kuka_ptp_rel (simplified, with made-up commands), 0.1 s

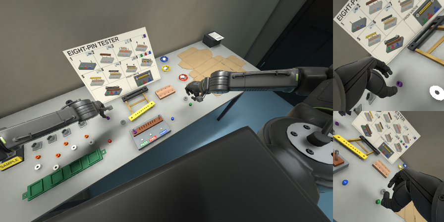R joints 79 85 -106 131 38 -45 56, 413 -296 937, 0 0 -100, 98 19 0, 5, tips 15 27 90, 15 53 92, 5 37 62, -8 34 56, -18 33 50. L joints 74 41 -104 103 33 -61 87, 540 147 875, -1 -1 -100, -100 -6 1, 30, tips 13 -17 104, 20 -61 105, 6 -60 105, -9 -34 56, -18 -33 50. Torso joints 780. Base. Camera 115 -28 1434, 47 -21 -86, -40 -92 0

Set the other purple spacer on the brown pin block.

L: PTP_REL {A1 -0.13, A2 -0.22, A3 -0.26, A4 -0.49, A5 -0.42, A6 0.21, A7 0.55}
